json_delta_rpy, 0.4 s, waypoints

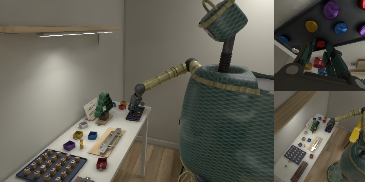R 663 -465 38, 35 -22 -91, 53 85 0, 35. Base. Camera 106 846 722, 35 -87 -34, -92 -38 3

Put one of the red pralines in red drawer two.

{"arm": {"position": {"x": 1.2, "y": -0.5, "z": -2.4}}}
